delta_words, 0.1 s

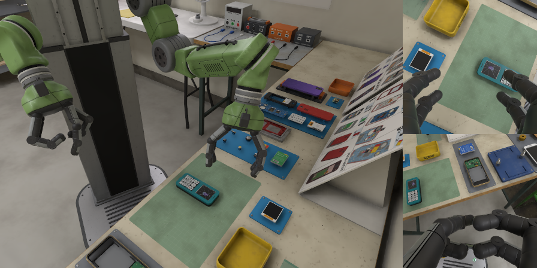R -270 383 420, 43 76 -48, -80 7 -60, 0, tips 0 0 147, 18 11 108, -18 11 108, -18 -11 108. L 82 449 445, -16 90 -41, -97 -7 22, 89, tips 18 55 147, 18 -50 147, -18 -50 147, -18 50 147. Base. Camera 543, 1 63 78, 100 -1 0

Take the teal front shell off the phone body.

R right 32 down 14 away 6 tipaway 2 ccw 2 tipright 1t500499500i500500500m500500500r500499500 L left 10 down 7 near 4 tipaway 5 ccw 9 tipleft 2 close 17t500492500i500512492m500512492r500488492 B500500500
